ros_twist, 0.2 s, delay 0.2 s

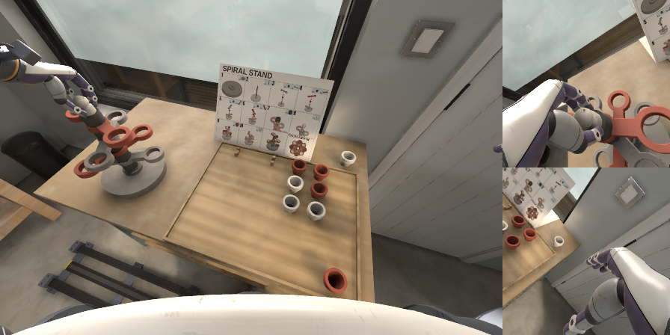R 304 -449 349, 0 0 -100, 100 0 0, 96, tips 15 -12 123, 21 106 124, 4 106 125, -13 107 122, -28 104 102. L 557 438 295, 2 -2 -100, -99 10 -2, 26, tips 24 -26 124, 24 -68 125, 5 -66 125, -9 -42 56, -22 -42 51. Base. Head 0 52. Camera 125 1 594, 62 0 -79, 0 -100 0

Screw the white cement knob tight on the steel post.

right_twist: {linear: {x: 0.000, y: 0.000, z: 0.000}, angular: {x: 0.00, y: 0.00, z: 0.00}}
right_gripper: {position: 0.096}
right_thumb: {thumb_x: 0.000, thumb_y: 0.000, thumb_z: 0.000}
right_index: {index_x: 0.000, index_y: 0.000, index_z: 0.000}
right_middle: {middle_x: 0.000, middle_y: 0.000, middle_z: 0.000}
right_ring: {ring_x: 0.000, ring_y: 0.000, ring_z: 0.000}
right_little: {little_x: 0.000, little_y: 0.000, little_z: 0.000}
left_twist: {linear: {x: 0.000, y: 0.000, z: 0.000}, angular: {x: 0.00, y: 0.00, z: 0.00}}
left_gripper: {position: 0.043}
left_thumb: {thumb_x: -0.035, thumb_y: 0.016, thumb_z: 0.000}
left_index: {index_x: 0.000, index_y: -0.006, index_z: 0.000}
left_middle: {middle_x: 0.005, middle_y: -0.021, middle_z: 0.000}
left_ring: {ring_x: -0.005, ring_y: 0.005, ring_z: 0.015}
left_little: {little_x: 0.001, little_y: 0.011, little_z: 0.027}
cmd_vel: {linear: {x: 0.000, y: 0.000}, angular: {z: 0.00}}
head: {pan: 0.00, tilt: 0.00}
